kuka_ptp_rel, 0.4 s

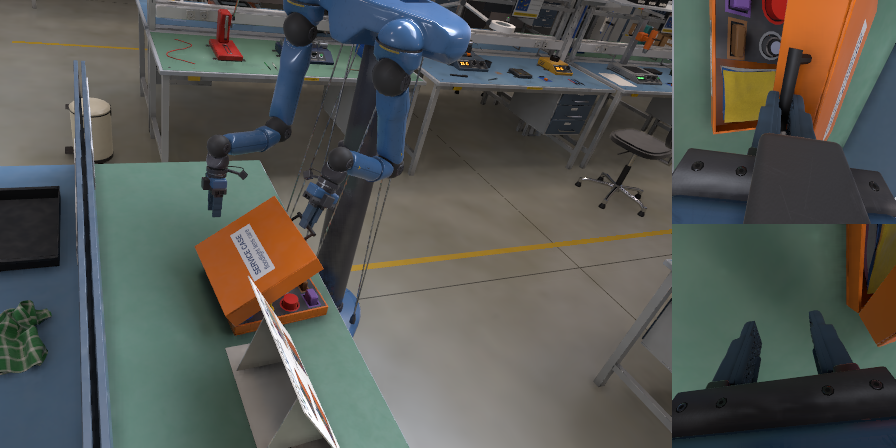R joints -15 2 101 8 -93 34, 461 -82 928, 12 18 -98, 31 93 21, 50. L joints 7 -28 144 0 -87 70, 352 251 1048, 48 7 -87, 86 -23 46, 12. Torso joints 811. Base. Camera 1311 1186 1978, -63 -54 -56, -73 66 18

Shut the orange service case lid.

L: PTP_REL {A1 -1.44, A2 -7.40, A3 -4.50, A4 -4.75, A5 11.92, A6 2.39}
L: GRIP(9.7)
